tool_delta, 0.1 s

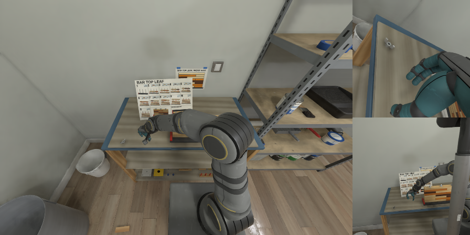R -175 571 379, 0 100 -1, -80 0 60, 44, tips 13 11 104, 18 68 105, 3 68 105. Base. Head 0 47. Camera 712, 0 73 68, 100 0 0

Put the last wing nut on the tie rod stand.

R532552529499500500501t500500500m500500500 B500500500
